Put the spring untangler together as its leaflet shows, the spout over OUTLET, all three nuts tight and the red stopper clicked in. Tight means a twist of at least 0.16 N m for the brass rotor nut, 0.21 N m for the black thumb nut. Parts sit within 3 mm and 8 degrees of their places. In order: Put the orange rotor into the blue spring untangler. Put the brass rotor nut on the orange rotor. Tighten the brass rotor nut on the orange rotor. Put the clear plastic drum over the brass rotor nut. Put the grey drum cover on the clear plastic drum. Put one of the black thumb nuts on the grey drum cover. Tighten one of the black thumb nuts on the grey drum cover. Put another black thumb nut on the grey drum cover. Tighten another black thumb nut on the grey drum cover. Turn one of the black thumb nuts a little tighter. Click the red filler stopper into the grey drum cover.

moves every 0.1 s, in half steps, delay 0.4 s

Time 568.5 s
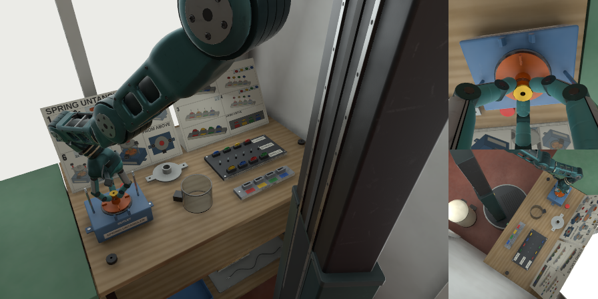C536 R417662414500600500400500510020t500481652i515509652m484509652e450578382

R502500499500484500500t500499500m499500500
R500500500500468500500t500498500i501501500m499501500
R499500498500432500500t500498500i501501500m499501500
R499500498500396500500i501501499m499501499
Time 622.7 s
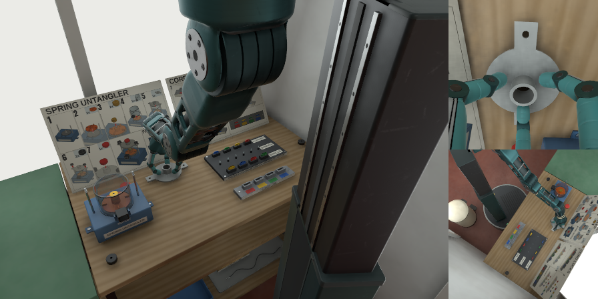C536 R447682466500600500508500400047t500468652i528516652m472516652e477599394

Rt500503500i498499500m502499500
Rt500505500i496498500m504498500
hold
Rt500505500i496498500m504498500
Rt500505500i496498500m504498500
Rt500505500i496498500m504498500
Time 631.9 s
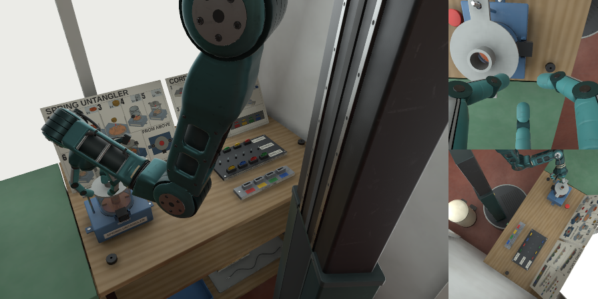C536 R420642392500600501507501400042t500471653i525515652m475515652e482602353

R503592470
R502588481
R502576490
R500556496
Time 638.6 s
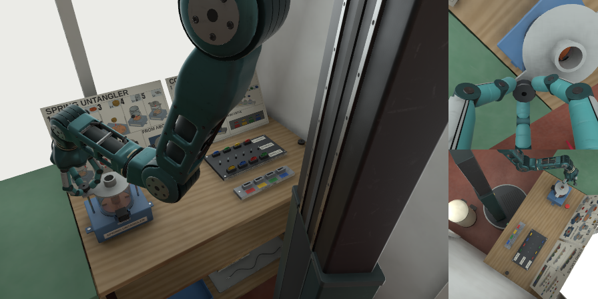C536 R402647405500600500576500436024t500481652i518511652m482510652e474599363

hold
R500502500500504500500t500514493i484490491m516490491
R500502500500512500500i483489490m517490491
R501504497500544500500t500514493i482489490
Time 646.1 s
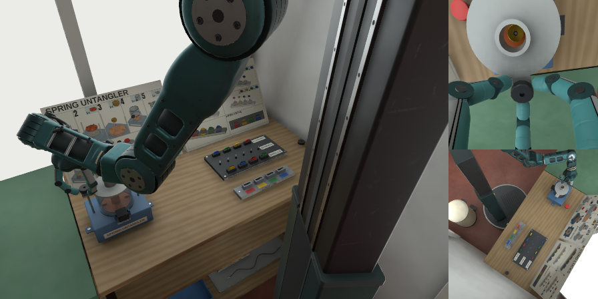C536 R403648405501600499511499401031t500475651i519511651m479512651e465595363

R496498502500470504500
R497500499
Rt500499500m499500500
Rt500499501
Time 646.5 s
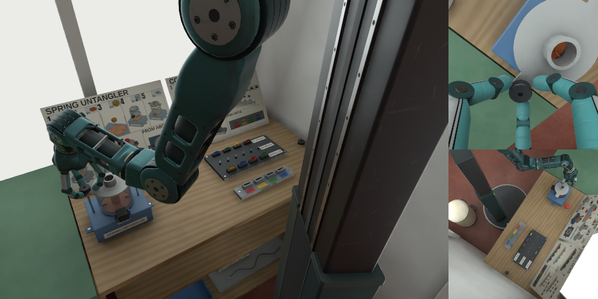C536 R403648405501600500575500434034t500474652i522512651m478513652e474599362

Ri501500500
Rt500503500i497498500m504498500
Rt500505500
hold
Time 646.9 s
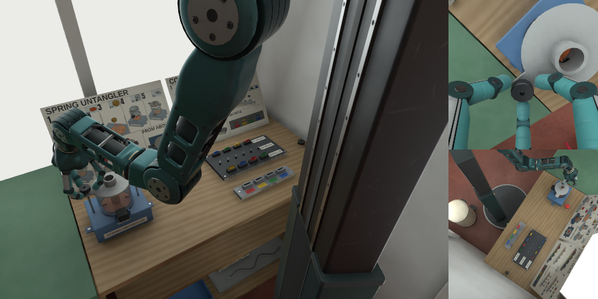C536 R403648405500600501577500436036t500474652i523513652m477513652e474599362

Rt500504500i496498500m504498500
R500500500500502500500t500499500m504498500
R502500499500504500500i496498500m504498500
R502500499500508500500t500502499i498499499m502499499
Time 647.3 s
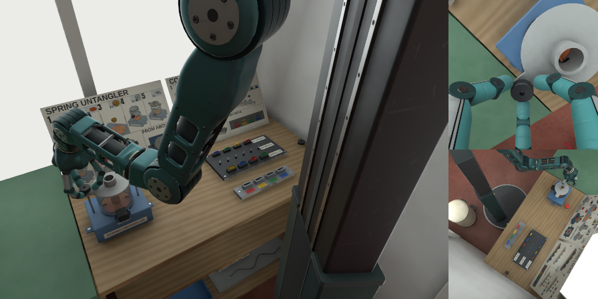C536 R403648405500600500577500436030t500477652i520512652m480511652e474599362

R500502500500514500500t500509497i491495496m509495495
R500502500500538500500t500515494i485491491m516491491
R500500500499578498500t500516493i482490490m519489489
R500500500499608498500t500514494i485492492m516491491
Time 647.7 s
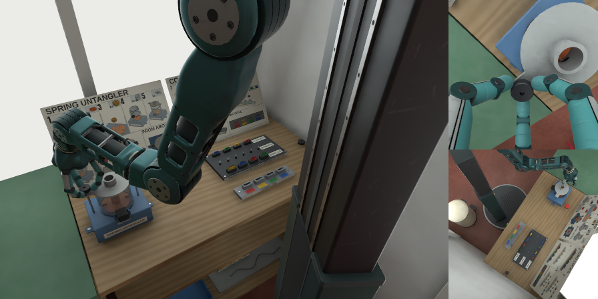C536 R403648405500600500575501434027t500476652i518510653m482510653e474599362

R500500500500620500500t500511495i488493494m514492493
R500500500500620500500t500513495i486492493m516491492
R500500500500620500500t500514494i484491491m518490490
R500500500502620499500t500515494i483491491m519489490
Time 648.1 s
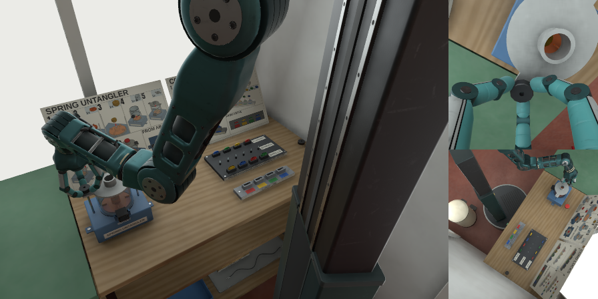C536 R403648405500600499535499406024t500479652i516509651m483510652e469597362

R500500500499620498500
R503498501499598498500i483491491
R503498501499554498500
hold
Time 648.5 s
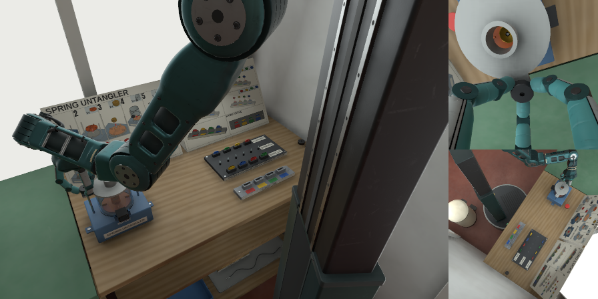C536 R403648405499600500451500413024t500479652i516509651m483510652e456589365

hold
hold
R502498499500500500500i482491490m519490489
Ri482491490m519490489
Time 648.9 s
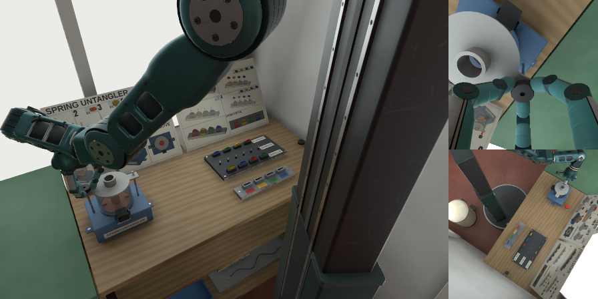C536 R403648405501600500417501444024t500479652i517510652m483510652e449582369

Rt500514493i482492490m519490489
Ri482492490m519490489
Rt500510496i488495495m513493494
R503500501t500502499i497499499m503498499
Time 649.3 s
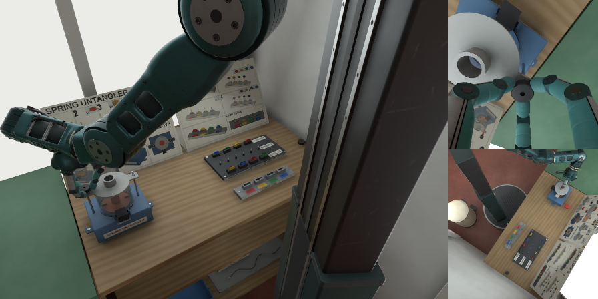C536 R403648405501600500417501444024t500479652i517510652m483510652e448582370

R503500501498492501500t500499500i501500500m499500500
R503500501498482501500t500498500i501501500m499501500
R503500501500464500500t500498500i501501500m499501500
R500500500501428502500t500497500i502501499m499501499
R499502498501396502500t500498500
R501500497500380500500
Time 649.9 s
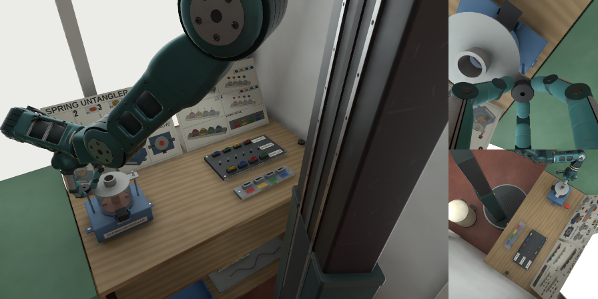C536 R403648405501600500420500440028t500478652i518511652m480511653e449583369

R502498499500380500500i501501500m499501500
R501498502501380502500i501501501
R501500502501382502500
R500500500501384502500i501501501
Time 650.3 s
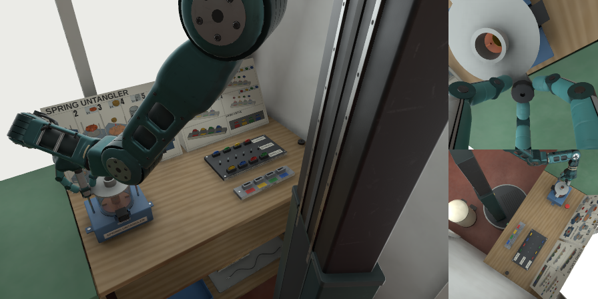C536 R403648404501600499474500403031t500475652i520511651m479512652e459592364

R498500501501396502500
R499500503501436502500
R499500503499476503500
R500500500
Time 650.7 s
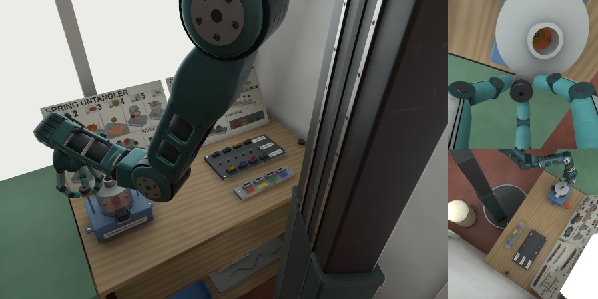C536 R403648404501600500556499417033t500475652i521512652m479512652e472598362

hold
Rt500503500i497498500m502499500
R502500499t500505500i496498500m503498500
R502500499500502500500i496498500
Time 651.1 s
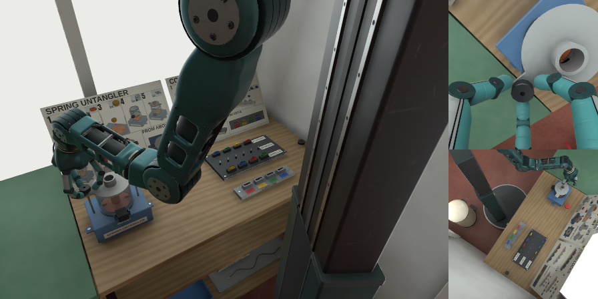C536 R403648405500600500577500436033t500475652i521512652m479512652e474599363

Rt500499500i496498500m503498500
R502502499500504500500t500502499i499499499m501500500
R502502499500512500500t500508497i492495496m508496497
R499502498500530500500t500514494i486492492m514492492
R499500498499566498500t500517493i482490490m518489490
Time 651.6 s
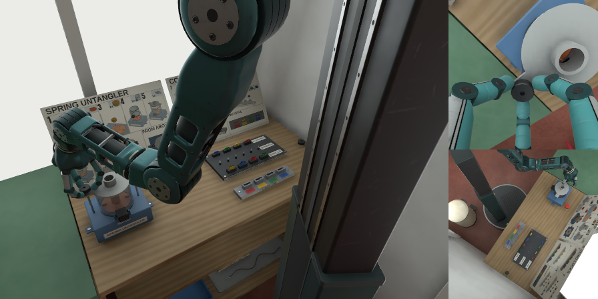C536 R403648405500600500577500436028t500478653i519511653m481511652e474599362

R499500498499600498500
R500500500500618500500
R500500500502622499500
R500500500502622499500
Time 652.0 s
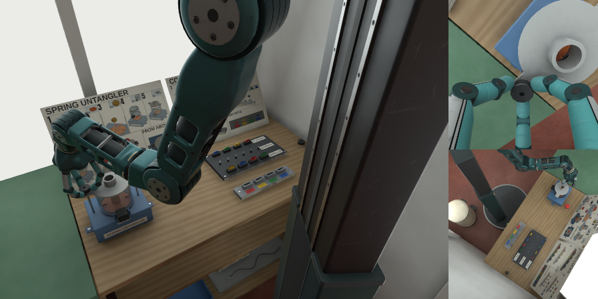C536 R403648405500600500565500424024t500479652i517510651m482510651e472598362

R500500500499620498500
R500500500499620498500
R501498502499610498500
R503498501500568500500
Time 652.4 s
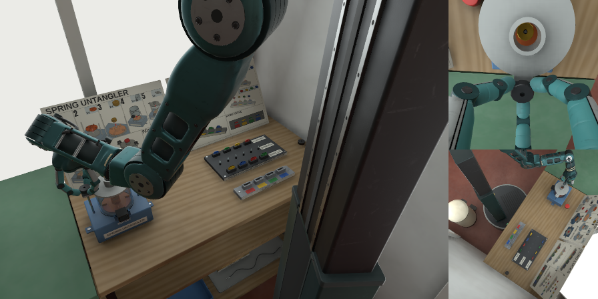C536 R403648405500600500487500401024t500479652i516509651m482510651e461592364

hold
R503498501500504500500
hold
hold
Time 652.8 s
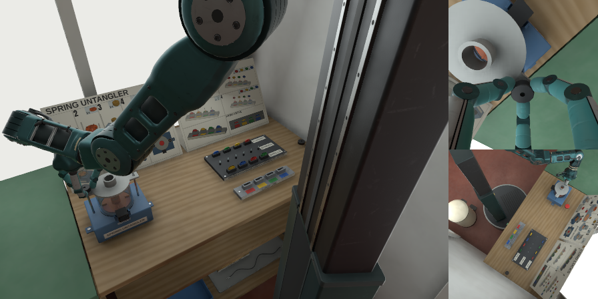C536 R403648405500600500420500440024t500480652i517510651m482510651e449583369

R502500499500500500500
hold
hold
hold
